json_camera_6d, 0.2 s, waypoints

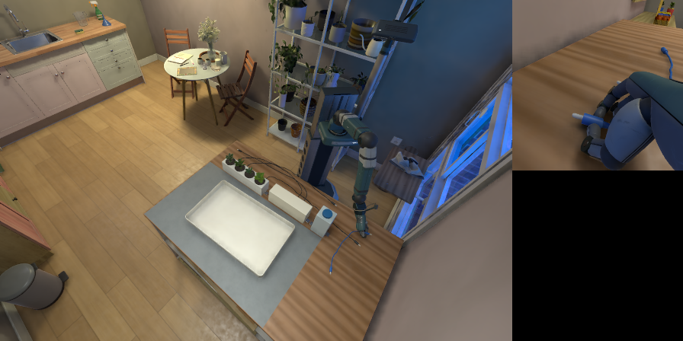R 677 395 1428, 48 76 43, -53 65 -54, 2, tips 18 33 106, 20 56 108, 6 45 63. Base. Camera 2159, 2 -63 -77
{"arm": {"position": [0.677, 0.395, 1.428], "rotation": [0.694, -0.033, -0.719, -0.532, 0.650, -0.543], "gripper": 0.002, "thumb": [0.018, 0.033, 0.106], "index": [0.020, 0.056, 0.108], "middle": [0.006, 0.045, 0.063]}, "base": [0.000, 0.000, 0.000]}

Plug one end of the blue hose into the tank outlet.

{"arm": {"position": [0.679, 0.387, 1.417], "rotation": [0.698, -0.035, -0.715, -0.527, 0.651, -0.546], "gripper": 0.000, "thumb": [0.018, 0.039, 0.103], "index": [0.021, 0.046, 0.102], "middle": [0.006, 0.045, 0.063]}, "base": [0.000, 0.000, 0.000]}
